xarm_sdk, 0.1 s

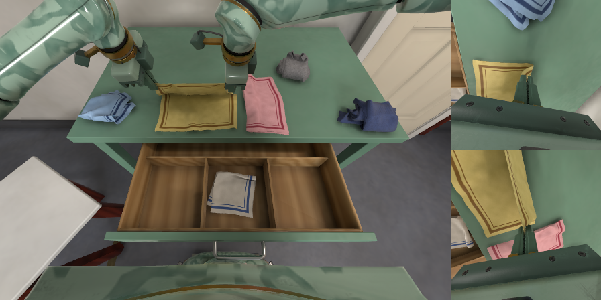R 608 -18 855, 29 5 -96, 96 0 29, 2. L 612 204 861, 30 -11 -95, 95 0 30, 2. Base. Head 0 60. Camera 212 0 1186, 50 0 -87, 0 -100 0
right.set_servo_cartesian([608.5, -18.2, 855.3, 163.0, -2.7, 91.0])
right.set_gripper_position(14)
left.set_servo_cartesian([611.8, 204.5, 860.8, 162.6, 5.9, 88.3])
left.set_gripper_position(14)
base.move(0.0, 0.0, 0.0)
head.move(0.1, 60.0)

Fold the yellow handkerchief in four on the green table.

right.set_servo_cartesian([586.4, -18.2, 844.4, 159.6, -2.7, 91.1])
right.set_gripper_position(2)
left.set_servo_cartesian([590.7, 204.5, 848.8, 159.1, 5.8, 87.9])
left.set_gripper_position(0)
